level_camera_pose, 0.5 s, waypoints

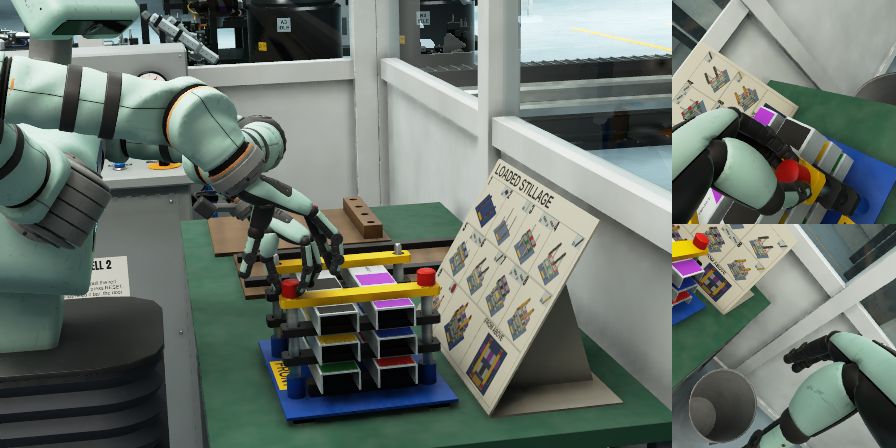R -65 369 1201, -1 100 0, 99 1 17, 81, tips 13 -10 103, 18 89 104, 3 90 105. L -77 472 1450, 1 100 -3, -99 1 15, 17, tips 13 -23 104, 18 -52 105, 3 -53 105. Base. Camera 648, -1 26 97, 100 3 0
R484592550499600500599501517081t500500500i500500500m500500500 L481618613501600497401501515017t500500500i500500500m500500500 B500500500

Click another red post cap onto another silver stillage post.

L481620613500600497401500515000t502474490i499517493m501508497
